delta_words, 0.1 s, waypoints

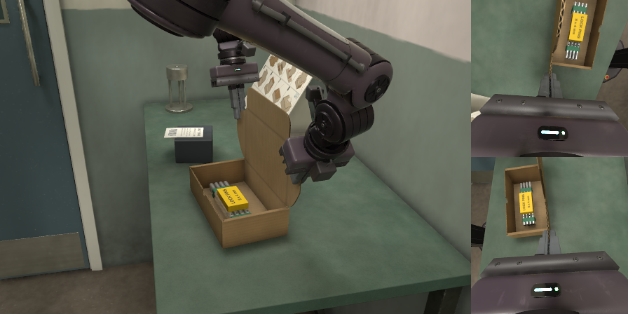R 120 376 705, -18 79 59, 95 -1 30, 2. L 12 360 1001, 13 95 -29, -92 1 -39, 2. Base. Camera 532, 0 43 90, 100 -1 0

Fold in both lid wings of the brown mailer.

R left 10 down 1 near 1 tipaway 1 cw 9 tipright 1 close 2 L left 9 down 1 near 4 ccw 9 tipright 1 close 1 B501500500
